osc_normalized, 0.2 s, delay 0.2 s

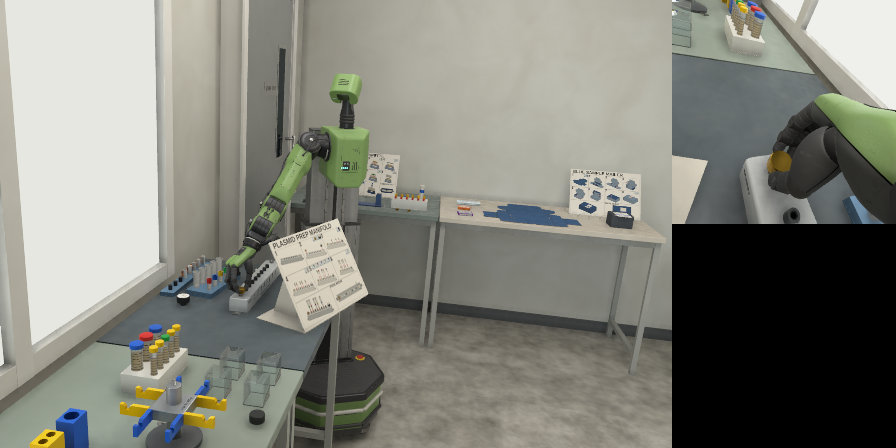R 624 -513 77, 20 3 -98, 44 -90 6, 20, tips 16 29 124, 24 64 126, 6 64 125, -10 43 55. Base. Camera 2497 -760 803, -93 28 -25, 27 96 6

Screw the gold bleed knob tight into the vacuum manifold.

[0.002, 0.001, 0.003, 0.000, 0.000, 0.000, 0.86, 0.000, -0.024, 0.004, 0.002, 0.014, 0.004, 0.006, 0.009, -0.001, 0.000, -0.006, 0.016, 0.000, 0.000, 0.000]
